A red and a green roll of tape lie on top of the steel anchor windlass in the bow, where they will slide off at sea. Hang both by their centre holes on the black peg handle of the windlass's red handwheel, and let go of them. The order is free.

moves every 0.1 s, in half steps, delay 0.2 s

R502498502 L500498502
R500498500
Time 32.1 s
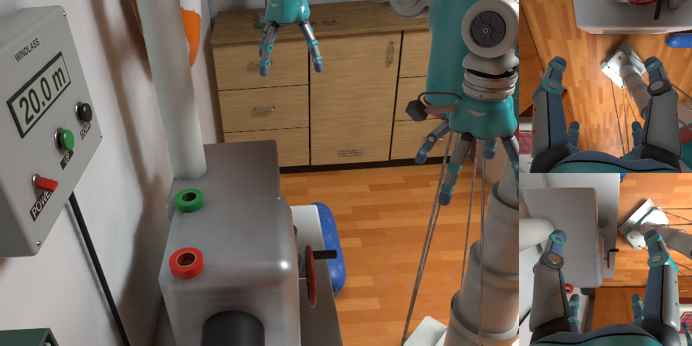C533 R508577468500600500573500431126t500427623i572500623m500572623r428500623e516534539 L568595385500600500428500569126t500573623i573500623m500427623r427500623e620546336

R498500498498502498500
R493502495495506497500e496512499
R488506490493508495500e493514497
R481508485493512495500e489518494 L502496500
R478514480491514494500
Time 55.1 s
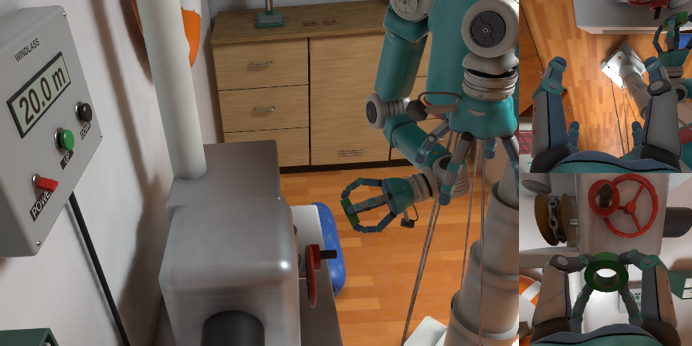C533 R539656437403521490492428432052t500468623i533500622m500534623r467500623e575633511 L568595385501600500428500569126t500573623i573500623m500427623r427500623e620546336

R502568500489510520500
R498544500494506513500
R498522502497502505500
R500504502498502500500
R500498502
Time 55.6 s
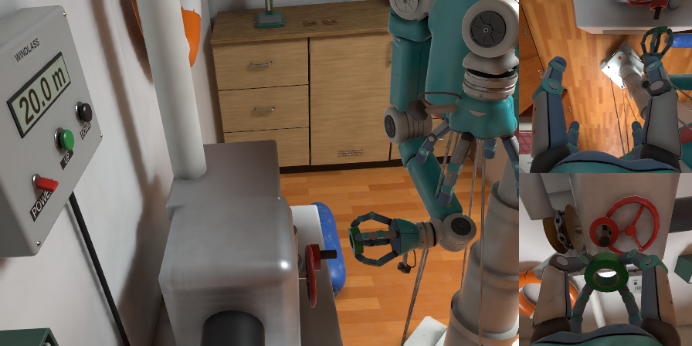C533 R541673437400500497502421439052t500468623i533500622m500534623r467500623e580634499 L568595385501600500428500569126t500573623i573500623m500427623r427500623e620546336

R500498502
hold
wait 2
R500500500
hold
hold
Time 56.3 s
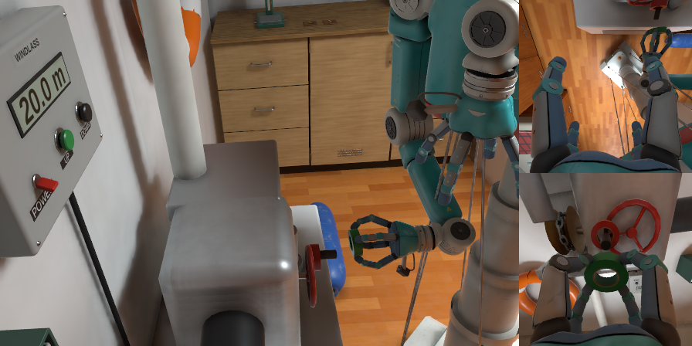C533 R541674437400500498501420440052t500468623i533500622m500534623r467500623e581634498 L568595385501600500428500569126t500573623i573500623m500427623r427500623e620546336

hold
R494506501500502502500
R487514498501502506500
R481520497499504508500
R477524496499506508500
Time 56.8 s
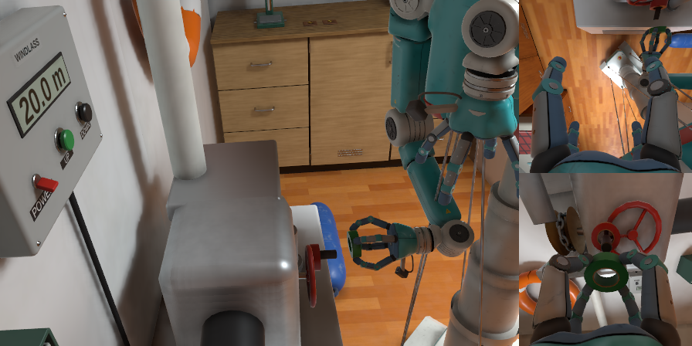C533 R539676437400498499502420439052t500468623i533500622m500534623r467500623e580634495 L568595385501600500428500569126t500573623i573500623m500427623r427500623e620546336

R471520497499506506500
R467512498499504506500
R463506498
R463500498
R465500500
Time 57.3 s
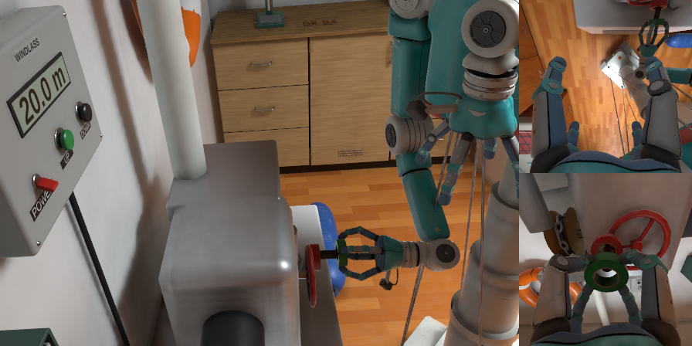C533 R531681436400492503505420440052t500468623i533500622m500534623r467500623e577634486 L568595385501600500428500569126t500573623i573500623m500427623r427500623e620546336

R472502501
R480504502
R488502500
hold
hold
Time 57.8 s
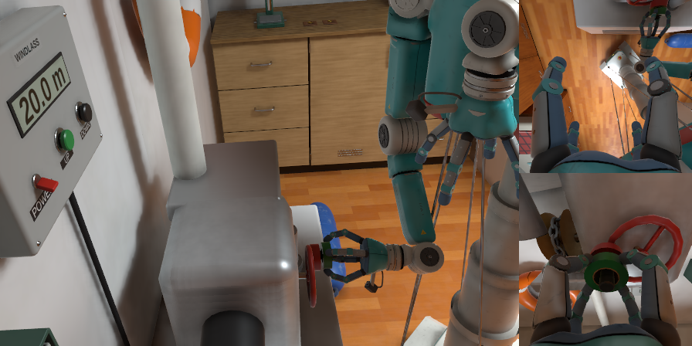C533 R525682436400492503504420440052t500468623i533500622m500534623r467500623e574634486 L568595385501600500428500569126t500573623i573500623m500427623r427500623e620546336

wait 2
Rt500510497i486500496m500485496r515500496
R500500500t500504499i495500499m500495499r505500499
Rt500499500i501500500m500501500r499500500
R502500500t500498500i502500500m500502500r498500500
Rt500497500i503500500m500503500r497500500
R504498501t500496500i504500500m500504500r496500500
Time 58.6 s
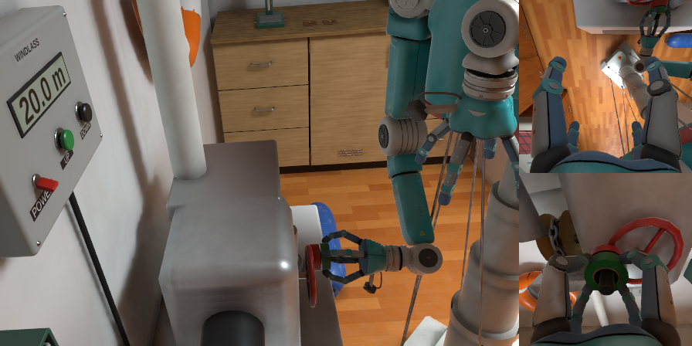C533 R524682436400493503504420440054t500467623i535500623m500535623r466500623e573634485 L568595385501600500428500569126t500573623i573500623m500427623r427500623e620546336

R509498503t500488500i512500500m500511500r489500500
R516496501t500480500i519500500m500519500r481500500
R531494501t500482500r483500500
R543492503
R557486502i505500500
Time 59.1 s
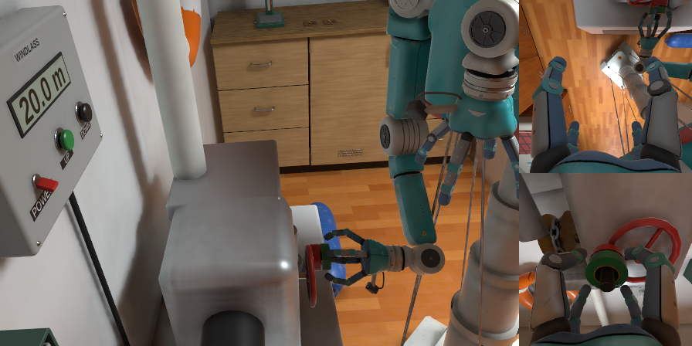C533 R527682436400492503504420440086t500450623i550500623m500550623r451500623e575634485 L568595385501600500428500569126t500573623i573500623m500427623r427500623e620546336

R567476502m500502500
R565466503e543500525
R557460502r499500500e552498529
R541464501e543496525
R525474502e527496516
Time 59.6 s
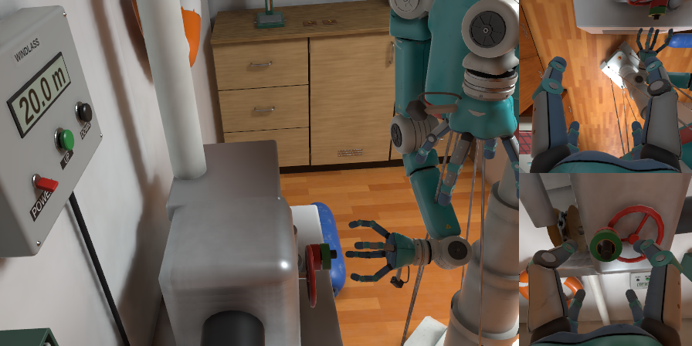C533 R541678436400493503504420440100t500443623i557500623m500557623r444500623e583634489 L568595385501600500428500569126t500573623i573500623m500427623r427500623e620547336

R510484500
hold
hold
hold
hold
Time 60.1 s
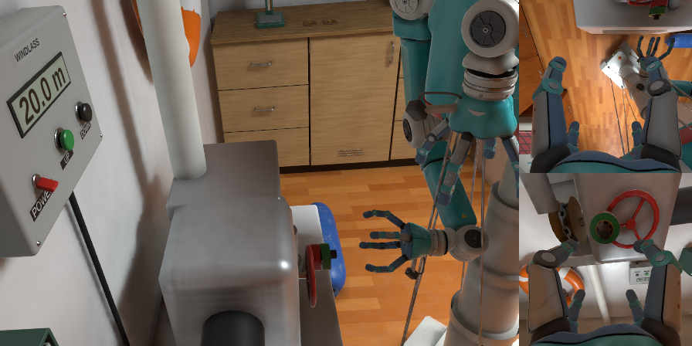C533 R547672436400493503504420440100t500443623i557500623m500557623r444500623e589633493 L568595385501600500428500569126t500573623i573500623m500427623r427500623e620546336

R500498502
hold
hold
hold
hold
